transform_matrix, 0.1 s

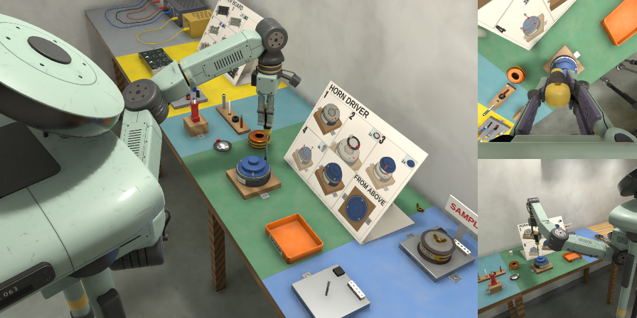R 754 167 237, 0 0 -100, -84 -55 0, 31. Base. Camera -5 -594 924, 51 60 -62, 76 -65 0
matrix: 0.545 -0.838 0.002 0.754 -0.838 -0.545 -0.001 0.167 0.002 -0.001 -1.000 0.237; gripper: 0.031
base: 0.000 0.000 0.000

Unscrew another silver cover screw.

matrix: 0.053 -0.999 0.001 0.754 -0.999 -0.053 -0.002 0.168 0.002 -0.001 -1.000 0.237; gripper: 0.000
